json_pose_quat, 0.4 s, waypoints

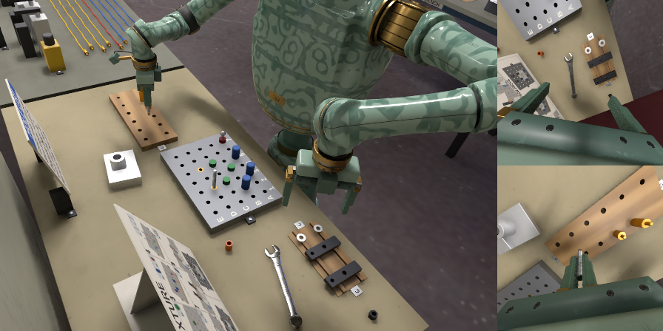R 375 -315 982, 1 -1 -100, -55 -84 1, 8. L 386 333 1106, -1 1 -100, -65 76 1, 110. Base. Camera 871 563 1681, -54 -47 -69, -72 68 10
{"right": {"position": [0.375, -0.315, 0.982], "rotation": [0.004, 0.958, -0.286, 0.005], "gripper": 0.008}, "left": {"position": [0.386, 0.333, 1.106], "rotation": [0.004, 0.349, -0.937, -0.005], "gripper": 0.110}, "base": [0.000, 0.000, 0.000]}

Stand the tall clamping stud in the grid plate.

{"right": {"position": [0.375, -0.255, 0.985], "rotation": [0.001, 1.000, 0.023, 0.002], "gripper": 0.000}}
